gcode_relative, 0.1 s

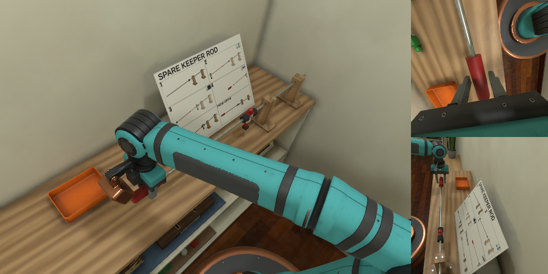R 451 99 118, 0 0 -100, -100 0 0, 40. Base. Camera 100 322 799, 41 -52 -75, -71 -70 10

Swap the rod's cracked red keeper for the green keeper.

G91 G1 X0.0 Y0.0 Z0.0 A0.0 B0.0 C0.0 S0.2
